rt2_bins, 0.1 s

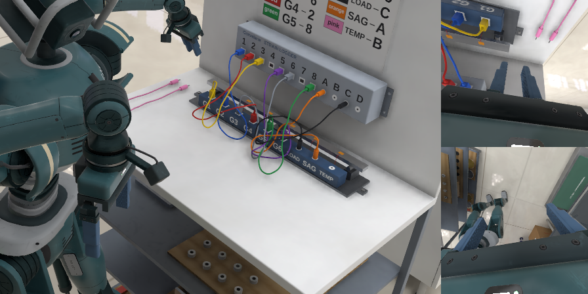R 311 -366 412, 0 0 -100, 0 -100 0, 110. L 147 720 184, 24 39 -89, -85 53 1, 26. Base. Camera 611 -1077 1090, -16 81 -56, 97 25 8

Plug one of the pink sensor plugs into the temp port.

0 128 128 128 128 128 128 0 115 135 116 125 128 128 140 128 128 128
